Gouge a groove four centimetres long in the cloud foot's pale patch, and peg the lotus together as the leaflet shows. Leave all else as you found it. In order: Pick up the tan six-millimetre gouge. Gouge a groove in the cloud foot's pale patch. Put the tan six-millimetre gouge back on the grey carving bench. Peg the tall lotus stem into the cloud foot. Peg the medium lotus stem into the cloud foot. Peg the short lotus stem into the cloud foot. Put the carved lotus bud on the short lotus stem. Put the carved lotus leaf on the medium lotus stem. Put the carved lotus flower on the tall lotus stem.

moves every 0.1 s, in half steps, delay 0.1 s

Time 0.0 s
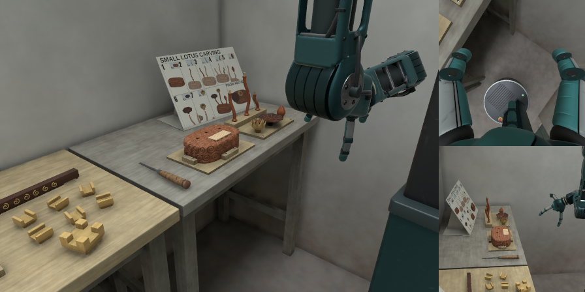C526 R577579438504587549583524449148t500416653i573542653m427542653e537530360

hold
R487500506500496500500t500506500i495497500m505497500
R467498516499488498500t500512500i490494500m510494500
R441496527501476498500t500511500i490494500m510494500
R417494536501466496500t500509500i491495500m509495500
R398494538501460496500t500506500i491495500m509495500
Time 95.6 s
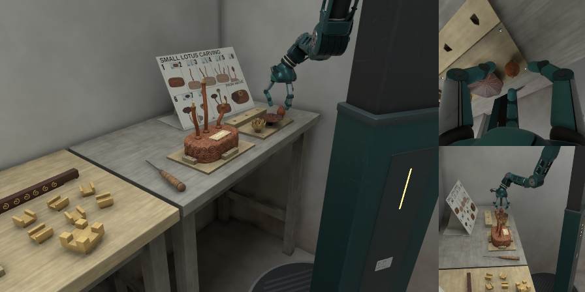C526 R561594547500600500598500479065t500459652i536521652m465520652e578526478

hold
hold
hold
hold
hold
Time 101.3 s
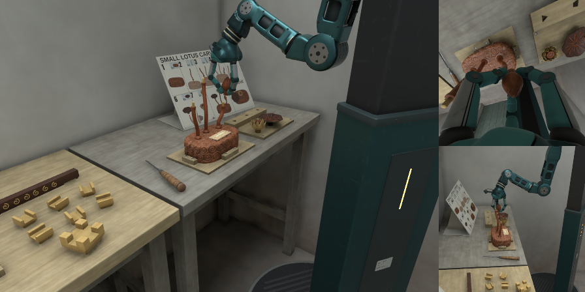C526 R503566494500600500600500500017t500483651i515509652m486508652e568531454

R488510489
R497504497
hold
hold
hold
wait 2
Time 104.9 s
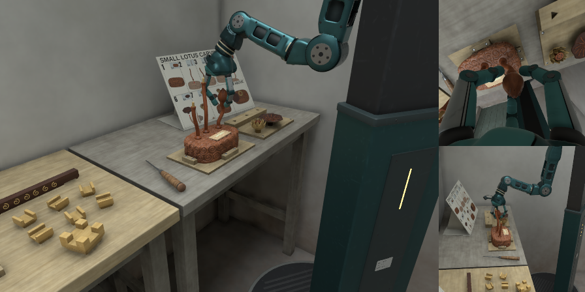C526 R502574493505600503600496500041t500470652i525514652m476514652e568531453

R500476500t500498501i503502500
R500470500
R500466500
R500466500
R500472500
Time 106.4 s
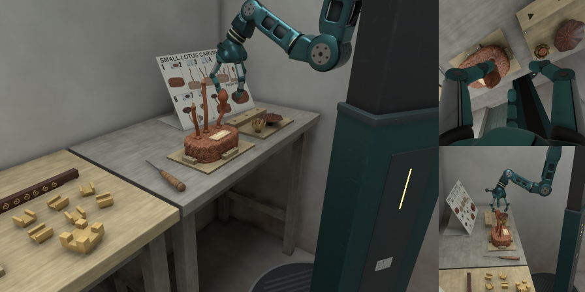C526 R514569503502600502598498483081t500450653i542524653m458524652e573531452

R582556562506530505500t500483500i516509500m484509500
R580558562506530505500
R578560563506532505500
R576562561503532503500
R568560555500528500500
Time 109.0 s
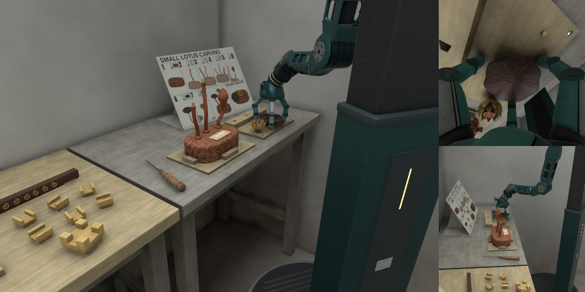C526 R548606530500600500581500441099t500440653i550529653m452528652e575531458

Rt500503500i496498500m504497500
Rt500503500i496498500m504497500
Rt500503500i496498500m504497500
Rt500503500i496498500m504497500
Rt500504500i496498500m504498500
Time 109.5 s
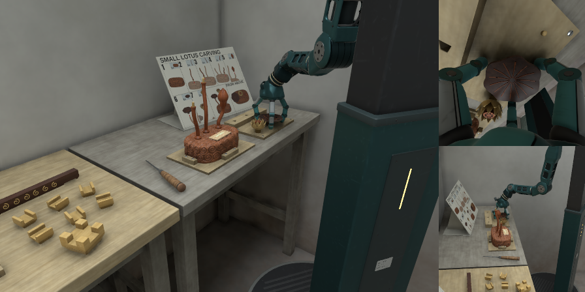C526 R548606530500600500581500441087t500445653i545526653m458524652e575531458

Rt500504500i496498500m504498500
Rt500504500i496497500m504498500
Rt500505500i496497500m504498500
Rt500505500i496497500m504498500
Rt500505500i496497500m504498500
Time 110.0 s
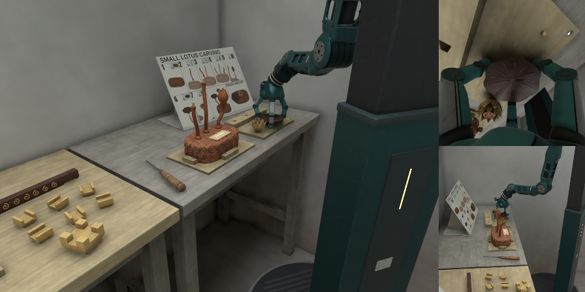C526 R548606530500600500581500441075t500451653i539523653m463521652e575531458

Rt500505500i495497500m504498500
Rt500505500m504498500
Rt500501500i499499500m501500500
Rt500503499i496498499m504498499
Rt500506498i493496498m507496498
hold
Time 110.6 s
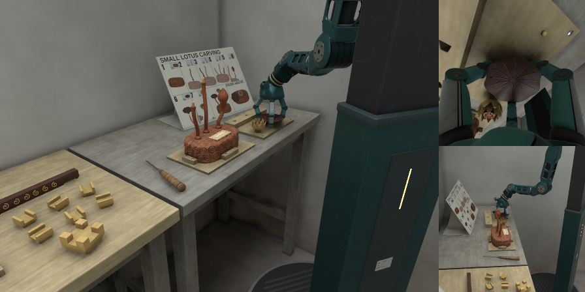C526 R548606530500600500581500441065t500456653i535520652m467519652e575531458

Rt500506499i493496498m507496498
R500498500i494497499m507496499
R500484500
R501470496
R502458479500498500500
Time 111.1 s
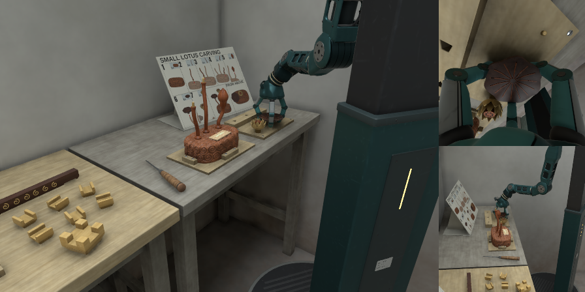C526 R548604530500600500581500441061t500458652i533519652m468518652e575531456

R502450456500496500500
R493440433500486500500
R481432420500476500500
R469426420500468500500
R459426422498464501500
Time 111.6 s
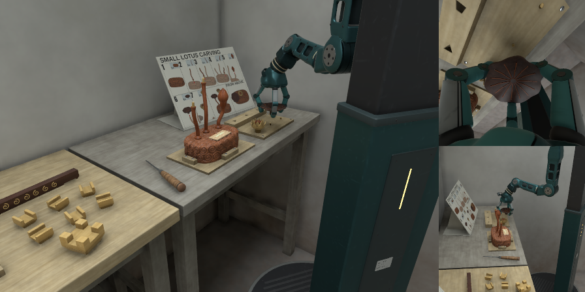C526 R546588515500600501588501452061t500458652i533519652m468518652e579531441

R451428425498460501500
R447430426498456501500
R442430429498454501500
R436432431498452501500
R430434431498450501500
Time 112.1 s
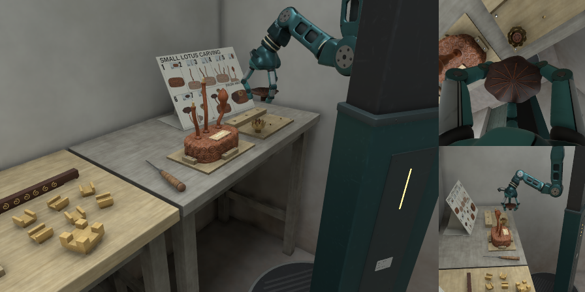C526 R532568494500600501599500490061t500458652i533519652m468518652e582531439

R426438432498450501500
R423442435498450499500
R417448436498452499500
R409456437496454501500
R403466438496456501500
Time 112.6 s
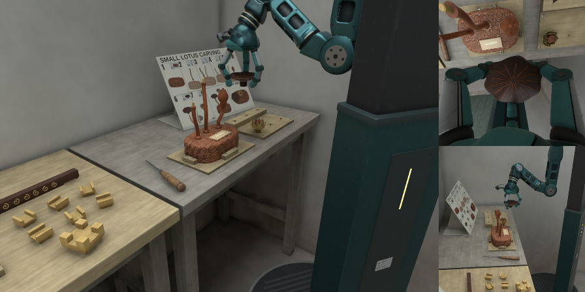C526 R512552476500600501594499535061t500458652i533519652m468518652e571531451

R399482446498460501500
R397502453498464501500
R403528468499472502500
R415546481499478502500
R441544492499488502500
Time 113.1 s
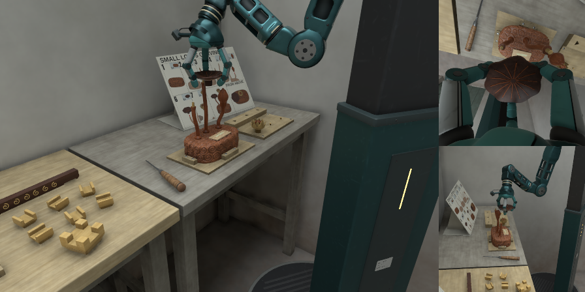C526 R486553464501600501577499563061t500458652i533519652m468518652e553528455

R464532498499494502500
R482518501
hold
hold
R500500500
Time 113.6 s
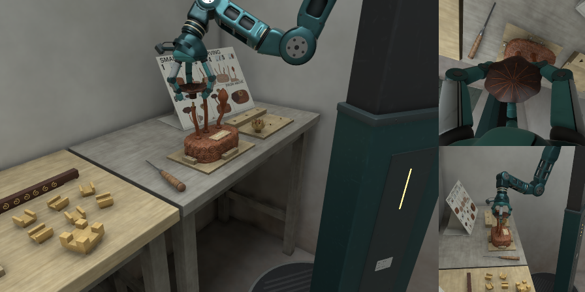C526 R479559463500600500574500567061t500458652i533519652m468518652e550527456

hold
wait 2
R500508500
R501518498
R501520498
R500520500
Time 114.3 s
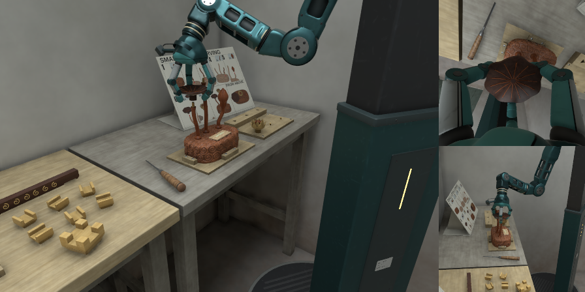C526 R479562463500600500575500567061t500458652i533519652m468518652e552527455

R500520500
R500516500t500504500i493498500m507497499
R500508500i493498500m507497499
R500502500i493498499m507497499
Ri493498499m507497499
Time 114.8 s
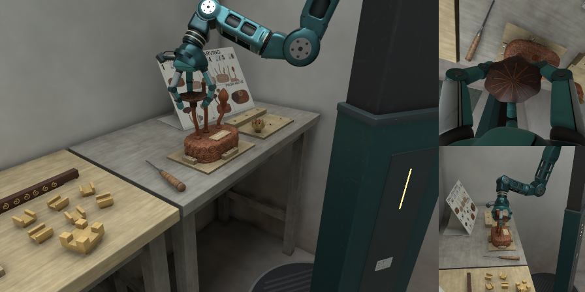C526 R479566463500600500574500567061t500458652i533519652m468518652e553528455

R500500500i493498498m507497498
Ri493498499m507497499
Ri493498499m507497499
Ri493498499m506498499
Ri493498499m507497499
Rt500503499i495498499m505498499
R500502500t500501500i498499500m502499500
Rt500499500i501500500m499500500
R500500500t500499500i501501500m499501500
R500496500t500498500i502501500m499501500
R500494500t500497500i502501500m498501500
R500492500t500494500i506503500m494504500
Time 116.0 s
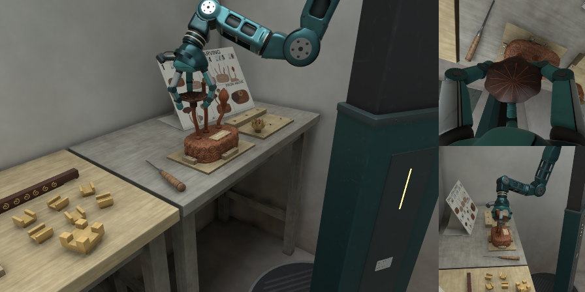C526 R479565463500600500574500567066t500456652i535520652m466519652e552528455

R500488500t500489500i511506500m487507500
R500480500t500485500i514508500m484509500
R500472500t500483500i516509500m483510500
R500468500t500489500i512507500m488507500
R500470500t500495500
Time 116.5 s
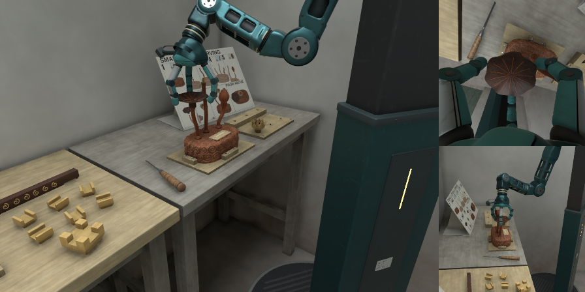C526 R479560463500600500574500567104t500437652i551530652m449530652e551527455

R500474500
R500486500
R500496500
hold
hold
R497480511500502500500t500508500i495497500m505497500
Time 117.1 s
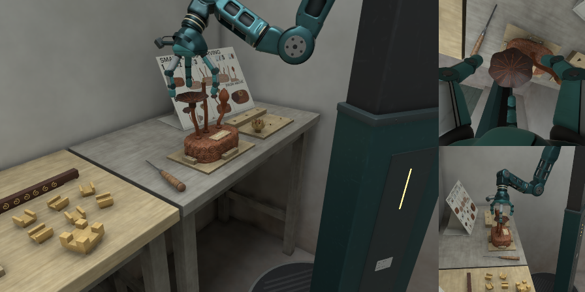C526 R479556463500600500574500567113t500435652i556532652m444532652e549526456

R495458526501504502500t500513500i490494500m510494500
R497440547503510510500t500513500i489494500m511494500
R506430565506516519500t500507500i495497500m505497500
R528440583509522533500t500503500i495497500m505497500
R550462596515528546500t500491500i498499500m502499500
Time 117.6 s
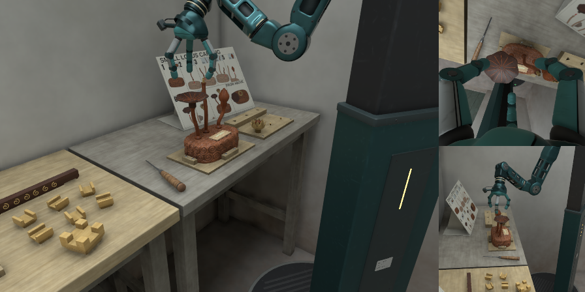C526 R479542475489599503580507560089t500449652i546527652m454527652e550526461

R571496594521532550500t500504499i485491498m515491498
R581524587525536551500t500502500i498499500m501499500
R584544576522538540500t500510499i491495499m509495499
R583560565513538523500t500501500i506503501m494503501
R579574558498538501500
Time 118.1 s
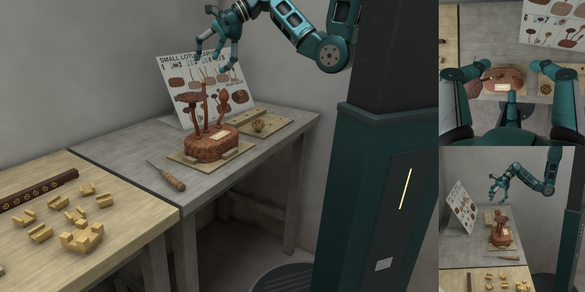C526 R498545499455585529587534536074t500452652i538522652m462522652e580531443

R576584553483540484500
R573590545468538470500
R571594538458534464500
R568596528458532464500
R565598517462530469500
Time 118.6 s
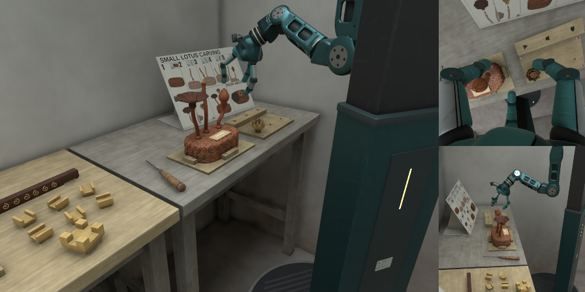C526 R520569511483597517598518497083t500450652i543525653m457525653e577532446

R559594508473522479500
R550586500485516485500
R535564498494510493500
R522542498497504497500
R510520499
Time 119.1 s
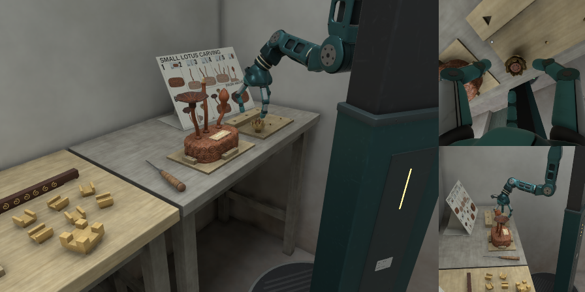C526 R533591512499600500598501479083t500450652i543525653m457525653e577532448

hold
hold
hold
hold
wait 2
R501518502t500505500i496497500m504497500
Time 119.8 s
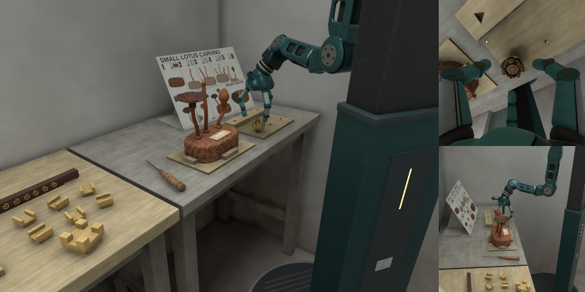C526 R534592512500600500598500479083t500450652i543525653m457525653e577532448

R501536502
R501538502
R501532502t500505500i496497500m504497500
R500518500i496497500m504497500
Rt500504500i496497500m504497500
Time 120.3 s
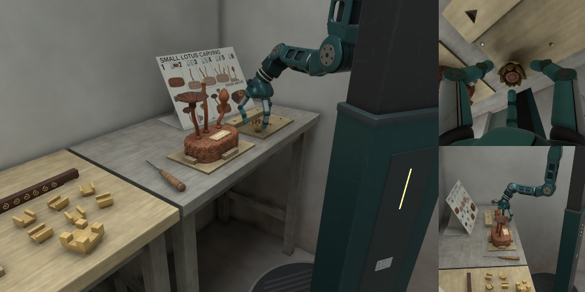C526 R534601513500600500598500479071t500456652i538522653m462522653e576532449

Rt500504500i496497500m505497500
Rt500504500i495497500m505497500
Rt500504500m505497500
Rt500504500i495497500m505497500
Rt500504500i495497500m505497500
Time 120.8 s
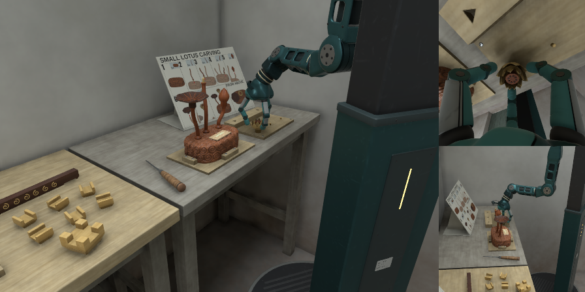C526 R534601512500600500598500479057t500462652i532518653m469518653e576532449

Rt500504500i495497500m505497500
Rt500504501i495497500m505497500
Rt500504501i498499500m502499500
Rt500502499i496498498m504498498
Rt500505498i492495497m508495497
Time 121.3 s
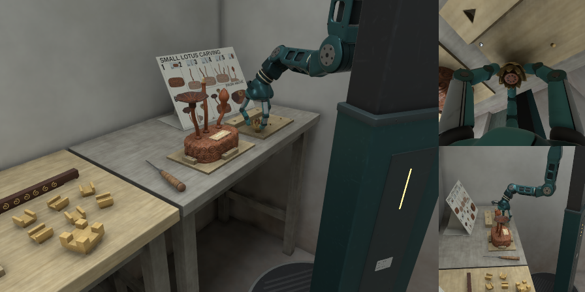C526 R534601512500600500598500479048t500467653i528516653m473516653e576532449

hold
Rm507496498
R501498502
R501484502
R498468501
R494450495
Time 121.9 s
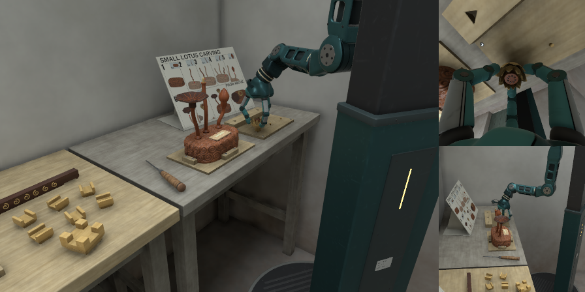C526 R534597513500600500598500479047t500467652i527516652m474515652e576532448

R487434491500498500500
R477416486500494500500
R467404478500492500500
R455400473500488500500
R447404469498486501500
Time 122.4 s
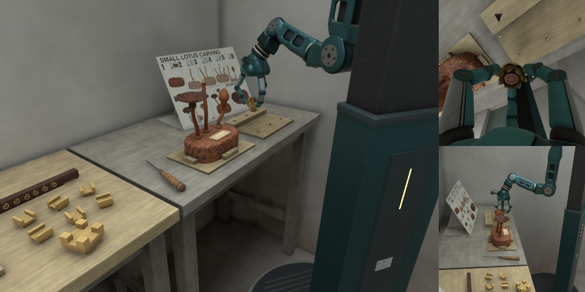C526 R527574508500600501599500485047t500467652i527516652m474515652e576532449

R440410465498484501500
R435414462498484501500
R432418459498484499500
R427424456500484500500
R422432454500484500500
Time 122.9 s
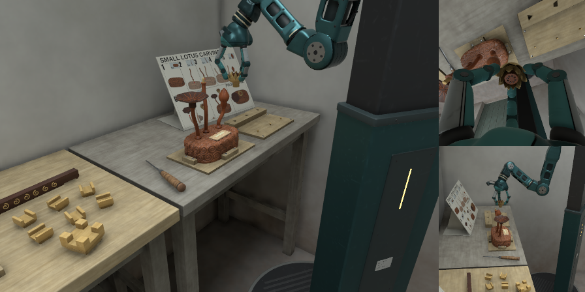C526 R511552498500600500600500499047t500467652i527516652m474515652e568531457

R419440450498486501500
R420454452498490501500
R425468455498492501500
R444488464
R464504477
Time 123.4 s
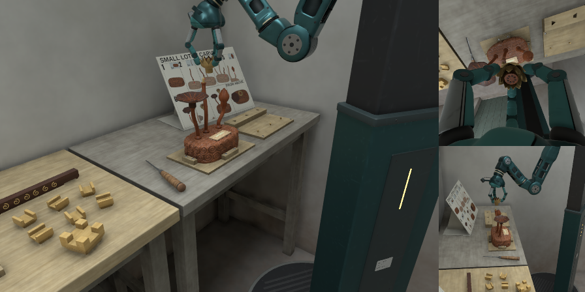C526 R489540485500600500600500510047t500467652i527516652m474515652e550526462

R483508490501498502500
hold
hold
hold
hold
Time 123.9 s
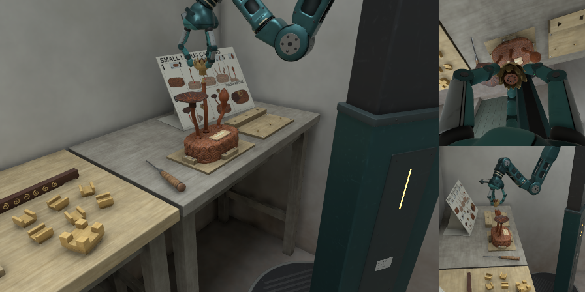C526 R486541483500600500599500510047t500467652i527516652m474515652e549525461

hold
hold
R504508499
R504516499
R502520499
R502520499
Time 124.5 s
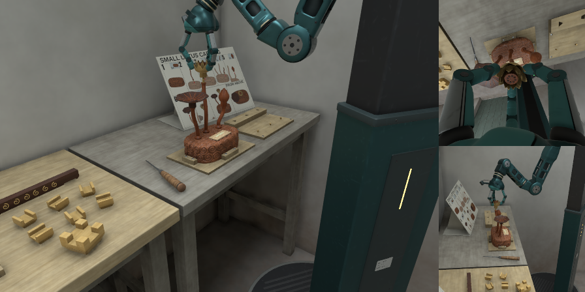C526 R487544483500600500599500510047t500467652i527516652m474515652e551526460

R500518500
R500516500
R500510500
hold
hold
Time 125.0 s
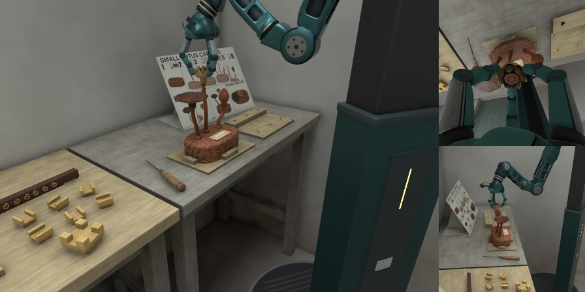C526 R487547483499600500599501510046t500467652i527516652m474515652e553527460

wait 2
R500502500t500502499i497498499m503498499
Rt500499500i499500500m501500500
R500500500i501500500m499501500
R500498500t500498500i502501500m498501500
R500494500t500498500i502501500m498501500
R500492500t500497500i503501500m497502500
R500486500t500492500i507504500m491505500
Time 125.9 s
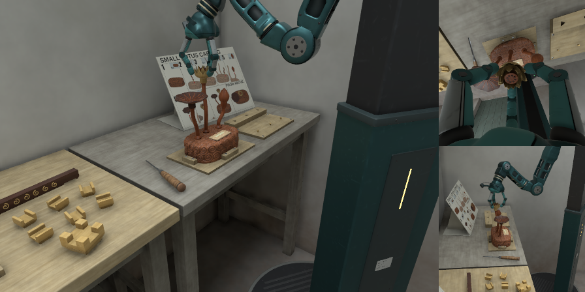C526 R487546483500600500599500510052t500464652i530517653m472516653e552527460

R500482500t500489500i510506500m488507500
R500480500t500492500
R500480500
R500478500
R500478500
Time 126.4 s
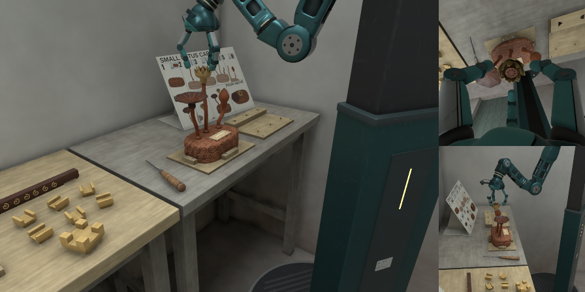C526 R487541483499600500599500510075t500454652i539523653m460523653e550526461

R498484501
hold
hold
hold
R513492509t500494500i505503500m495503500
R529484521502500501500t500489500i510506500m491505500
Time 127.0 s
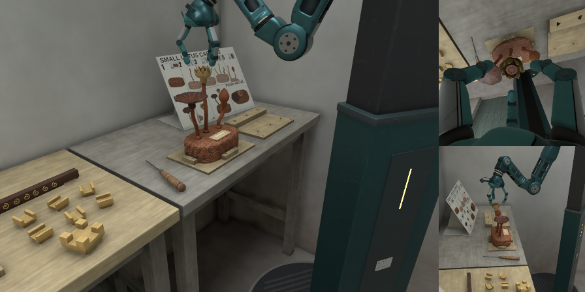C526 R487539483500600500599500510075t500454652i539523653m460523652e549525462

R547484534508500506500t500489500m491505500
R563488544513500509500
R570494548518500512500
R570500548520500513500
R570506548520502513500
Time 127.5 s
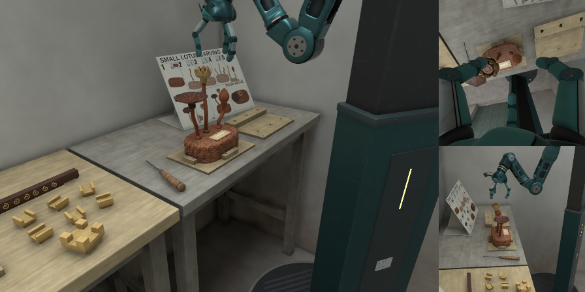C526 R502536495491599511599508511097t500442652i549528653m451528653e561529461

R570508548521500515500
R570514548521500515500
R568518549520500513500
R563524546517500510500
R558528542515500508500
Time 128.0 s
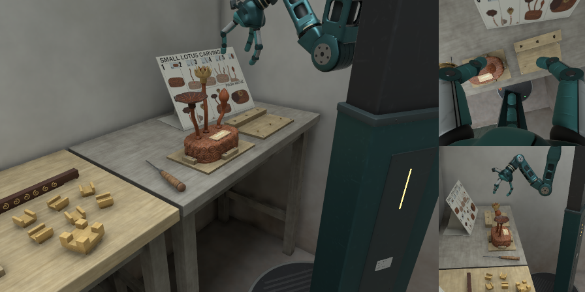C526 R521539509478593529597519513098t500442652i549528653m451528653e576532449

R540526530
R524520518504502501500
R511512509
hold
hold
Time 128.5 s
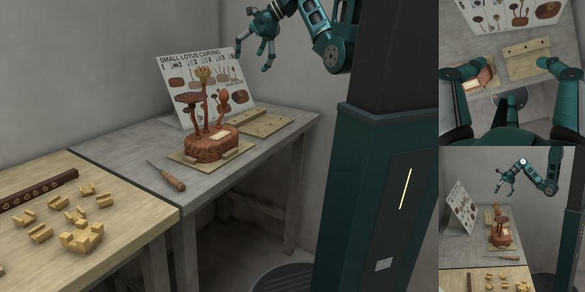C526 R529544515475590535597521514098t500442652i549528653m451528653e578532445

hold
hold
hold
hold
hold
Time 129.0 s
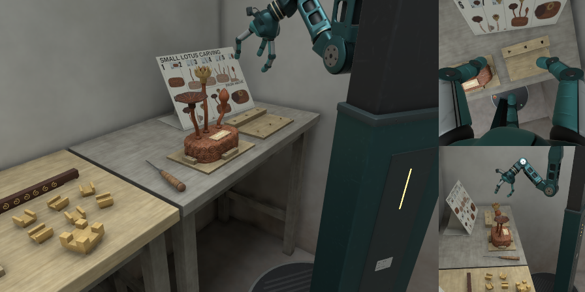C526 R529544515475590535597521514098t500442652i549528653m451528653e578532445

hold
hold
